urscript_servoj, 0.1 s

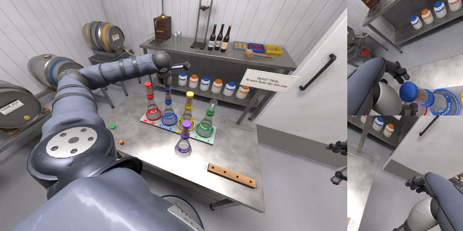R joints 91 64 -78 125 -115 82 -119, 499 -239 342, 0 0 -100, 100 0 0, 96, tips 15 -12 123, 21 106 124, 4 106 125, -13 107 122, -28 104 102. L joints 74 75 -69 114 53 -89 76, 516 419 296, 0 0 -100, -77 -64 0, 47, tips 15 -16 124, 24 -78 126, 6 -78 126, -10 -41 65, -22 -39 59. Torso joints 755. Head 39 48. Camera 111 49 684, 52 42 -75, 63 -78 0
servoj([1.5846, 1.1184, -1.3690, 2.1824, -2.0063, 1.4249, -2.0731]) # right
rq_move(0) # right
set_thumb([0.015, -0.012, 0.123]) # right
set_index([0.021, 0.106, 0.124]) # right
set_middle([0.004, 0.106, 0.125]) # right
set_ring([-0.013, 0.107, 0.122]) # right
set_little([-0.028, 0.104, 0.102]) # right
servoj([1.2962, 1.3063, -1.2018, 1.9906, 0.9173, -1.5477, 1.3271]) # left
rq_move(129) # left
set_thumb([0.015, -0.016, 0.124]) # left
set_index([0.024, -0.078, 0.126]) # left
set_middle([0.006, -0.078, 0.126]) # left
set_ring([-0.010, -0.041, 0.065]) # left
set_little([-0.022, -0.039, 0.059]) # left
set_torso([0.755])
set_head([0.6794, 0.8459])

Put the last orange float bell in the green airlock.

servoj([1.5844, 1.1193, -1.3689, 2.1830, -2.0062, 1.4244, -2.0733]) # right
servoj([1.3186, 1.3080, -1.1808, 1.9934, 0.9420, -1.5729, 1.3070]) # left
rq_move(130) # left
set_index([0.024, -0.078, 0.125]) # left
set_middle([0.006, -0.079, 0.126]) # left
set_ring([-0.010, -0.040, 0.066]) # left
set_head([0.6820, 0.8452])
